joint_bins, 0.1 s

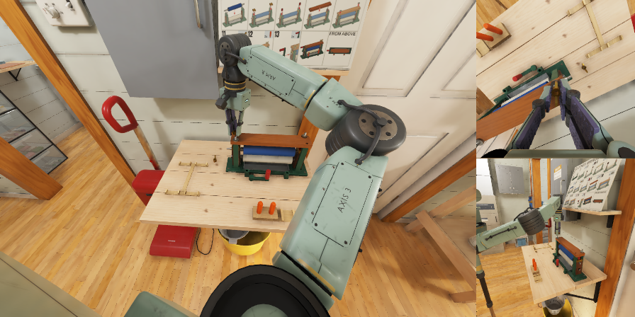R joints 23 111 -76 88 -69 104 -97, 694 218 213, -1 0 -100, 22 97 0, 13. Torso joints 605. Base. Head 21 43. Camera 233 30 539, 68 26 -69, 36 -93 0

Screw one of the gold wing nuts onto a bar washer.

128 128 128 129 128 128 128 18 128 128 128 128 128 128
